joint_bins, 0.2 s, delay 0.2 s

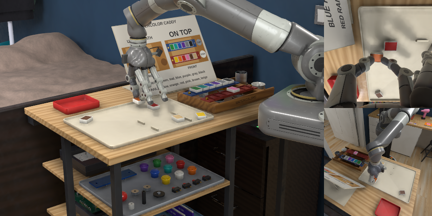R joints -34 59 -59 82 29 81 145, 699 -7 57, 0 0 -100, -94 35 0, 16, tips 0 -22 176, 30 118 162, 0 18 178, -30 119 162. Torso joints 703. Camera -444 1458 639, 55 -77 -33, -82 -58 -1

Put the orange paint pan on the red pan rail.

124 113 122 154 125 118 114 2 128 128 128 128 128 128 128 128 128 128 129 127 128
